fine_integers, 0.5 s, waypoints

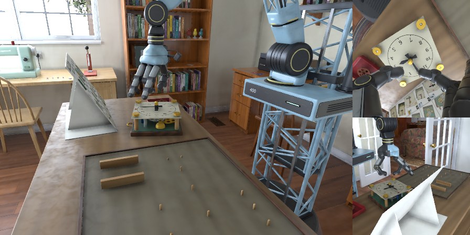R 591 -148 156, 1 0 -100, 81 59 1, 30, tips 0 -28 158, 30 124 157, 0 26 160, -30 122 159. Base. Camera 912 663 396, -42 -83 -38, -89 45 2
59147,-14820,15604,14195,27969,58,3040,0,-2797,15783,3034,12448,15695,0,2573,16017,-3034,12205,15945,0,0,0

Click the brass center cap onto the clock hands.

58407,-14590,16909,14205,27995,43,3706,0,-3297,15783,3034,12434,15722,0,3073,16018,-3034,12479,15677,0,-8,-2
